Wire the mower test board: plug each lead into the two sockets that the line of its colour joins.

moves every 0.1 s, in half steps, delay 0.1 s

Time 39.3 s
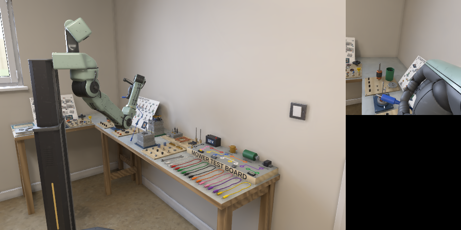C514 R407584746452586519503480598000t522548630i525564631m508555574r486552566e414609657

R500474500e499476498
R500466500m500500501e499468498
R500458500e500460500
R500450500e502454503
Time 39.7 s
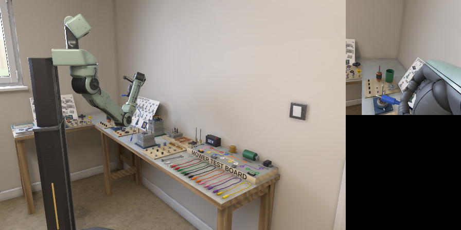C514 R407577746452586519503479598000t522548630i525564631m508555575r486552567e414602657

R500448500e502456503
R500454500e501458502
R499460498e499462498
R499460498e499462498
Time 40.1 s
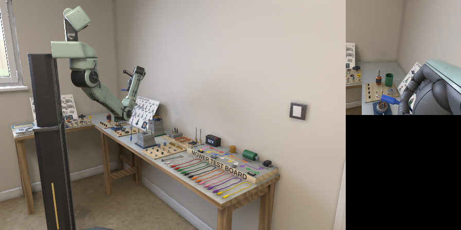C514 R407567746452586519503480598000t522548630i525564631m508555575r486552567e414592657

R500462500e499462498
R500460500e499462498
R500458500e500460500
R500460500e500462500
